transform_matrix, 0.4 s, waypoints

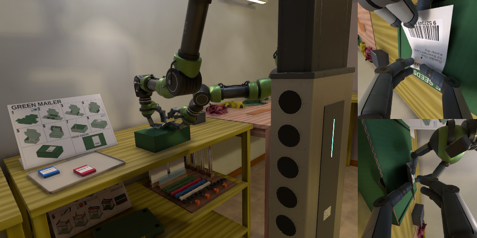R 498 97 128, 95 15 -27, 26 4 96, 15, tips 0 -20 147, 12 13 146, -12 13 146. L 584 108 101, 11 -64 -76, -12 76 -65, 11, tips 0 13 145, 12 -15 147, -12 -15 147. Base. Camera -451 712 373, 80 -56 -21, -58 -81 -7
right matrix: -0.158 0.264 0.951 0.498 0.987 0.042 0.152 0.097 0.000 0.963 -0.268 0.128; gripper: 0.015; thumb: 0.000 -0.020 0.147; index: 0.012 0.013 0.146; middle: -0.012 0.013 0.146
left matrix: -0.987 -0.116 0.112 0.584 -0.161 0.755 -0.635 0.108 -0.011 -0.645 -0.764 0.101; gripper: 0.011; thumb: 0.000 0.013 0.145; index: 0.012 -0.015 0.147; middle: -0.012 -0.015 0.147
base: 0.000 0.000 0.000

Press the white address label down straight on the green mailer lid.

right matrix: -0.158 0.267 0.951 0.494 0.987 0.044 0.152 0.097 -0.002 0.963 -0.271 0.129; gripper: 0.010; thumb: 0.000 -0.013 0.145
left matrix: -0.987 -0.122 0.107 0.582 -0.162 0.756 -0.634 0.109 -0.003 -0.643 -0.766 0.090; gripper: 0.045; thumb: 0.000 0.048 0.150; index: 0.012 -0.014 0.146; middle: -0.012 -0.015 0.146
